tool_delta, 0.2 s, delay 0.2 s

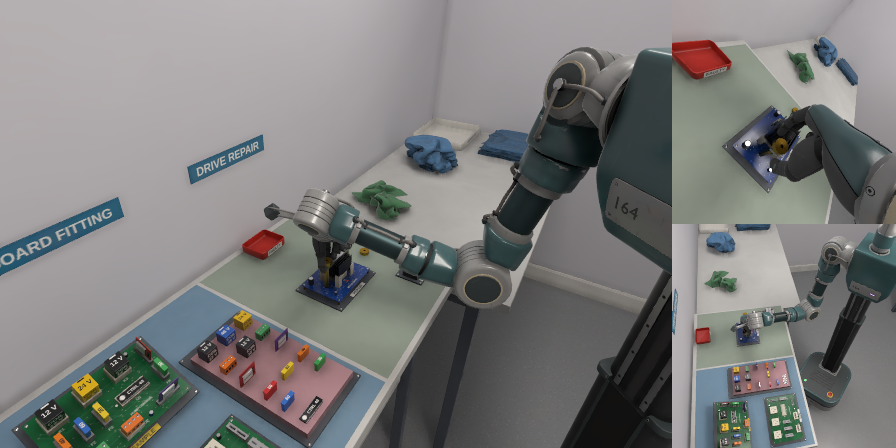R -16 583 770, 1 100 1, 28 -2 96, 38, tips 15 20 124, 23 73 125, 6 73 125, -10 40 66, -21 39 59. Base. Camera 681, 0 53 85, 100 -1 0

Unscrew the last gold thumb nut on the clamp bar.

R500500500502500500486t500507500i500493500m500493500r500500500l501500500 B500500500
